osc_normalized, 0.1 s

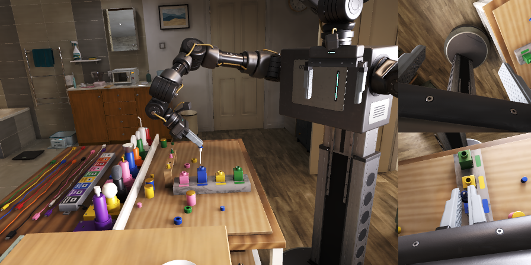R 492 -241 209, -61 35 -71, 50 87 0, 11. L 380 220 432, 0 0 -100, 23 -97 0, 110. Base. Camera 1038 647 580, -50 -81 -30, -84 54 -5

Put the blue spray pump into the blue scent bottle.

[0.001, -0.001, -0.003, 0.005, 0.004, 0.000, 0.99, 0.000, 0.000, 0.000, 0.000, 0.000, 0.000, -1.00, 0.000, 0.000, 0.000]
